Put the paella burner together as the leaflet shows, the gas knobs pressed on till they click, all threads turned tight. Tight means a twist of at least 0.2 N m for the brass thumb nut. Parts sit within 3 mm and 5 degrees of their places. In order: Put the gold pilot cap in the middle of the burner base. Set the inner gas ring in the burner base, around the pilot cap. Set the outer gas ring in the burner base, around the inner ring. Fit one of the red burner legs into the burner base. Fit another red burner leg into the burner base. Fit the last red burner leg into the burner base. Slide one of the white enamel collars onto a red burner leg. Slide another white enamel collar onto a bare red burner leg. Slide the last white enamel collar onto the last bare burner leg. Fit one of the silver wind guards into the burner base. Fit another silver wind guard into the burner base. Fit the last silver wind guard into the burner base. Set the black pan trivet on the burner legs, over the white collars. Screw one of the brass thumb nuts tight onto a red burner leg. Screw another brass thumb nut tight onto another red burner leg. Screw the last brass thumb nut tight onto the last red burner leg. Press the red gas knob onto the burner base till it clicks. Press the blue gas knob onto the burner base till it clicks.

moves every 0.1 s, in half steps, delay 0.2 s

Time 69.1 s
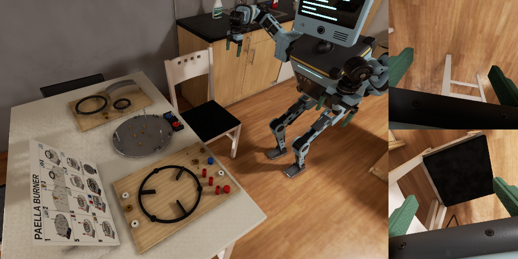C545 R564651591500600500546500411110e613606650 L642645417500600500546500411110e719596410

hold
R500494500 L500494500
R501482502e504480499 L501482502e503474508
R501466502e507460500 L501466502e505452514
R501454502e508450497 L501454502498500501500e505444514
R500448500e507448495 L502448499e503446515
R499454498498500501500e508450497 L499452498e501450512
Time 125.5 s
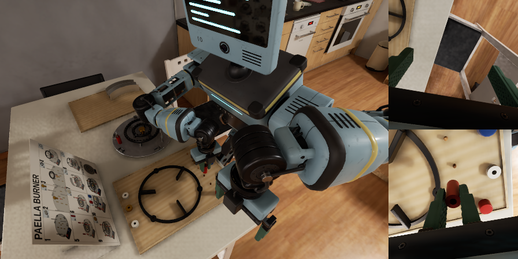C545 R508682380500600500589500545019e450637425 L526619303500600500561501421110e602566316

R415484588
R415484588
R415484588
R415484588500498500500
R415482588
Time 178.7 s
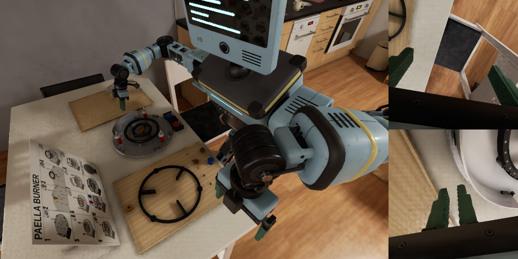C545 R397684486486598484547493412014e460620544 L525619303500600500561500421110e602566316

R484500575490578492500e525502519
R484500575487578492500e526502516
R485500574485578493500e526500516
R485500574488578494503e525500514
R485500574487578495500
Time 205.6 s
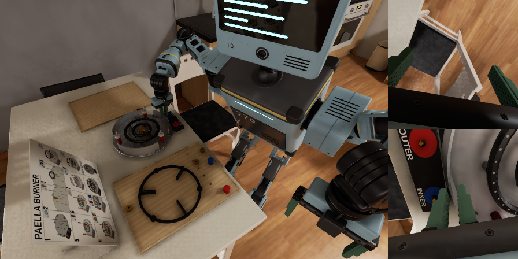C545 R456687475500600501423500436021e490607539 L565619293500600500572500430110e639566317

R497494397500486500540
R500510388500486500529
R509514387500486500518
R517514388499484498500
R523514389499484498500
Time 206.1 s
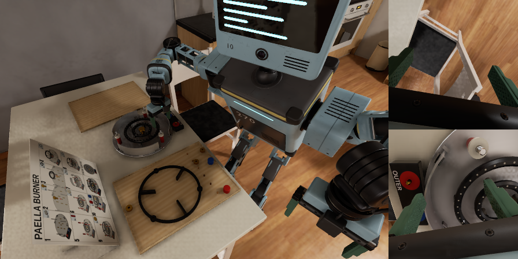C545 R456682450500600501431500428089e472616527 L565618293500600500572500430110e639566317

R528514390500486500500e432542389
R534514391500486500500e443536383
R538514393498484501500e457534382
R546514398498484501500
R552512400498486501500
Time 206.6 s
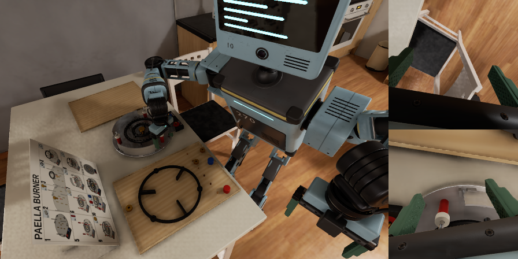C545 R464687419501600501442501419089e451628497 L565619293500600500572500430110e639566317

R556514405500486500500
R558514411499486498500e498522389
R551510423499488498500
R539506444498492501500
R526506465498494501500
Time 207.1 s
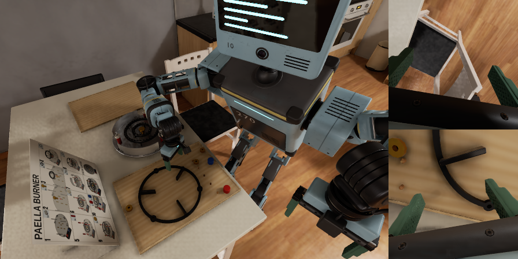C545 R478691392501600501453501411089e446637464 L565619293500600500572500430110e639566317

R513504484
hold
hold
hold
hold
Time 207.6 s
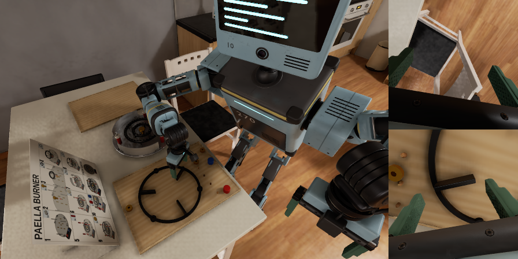C545 R483691386500600501457501410089e447639453 L565619293500600500572500430110e639566317

R498500501
hold
hold
R501512502
R503528501
R502534499
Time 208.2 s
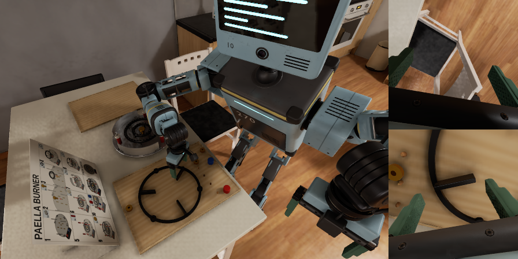C545 R483692386500600500457500410089e447639453 L565618293500600500572500430110e639566317

R502534499
R500532500
R500528500
R500516500
hold
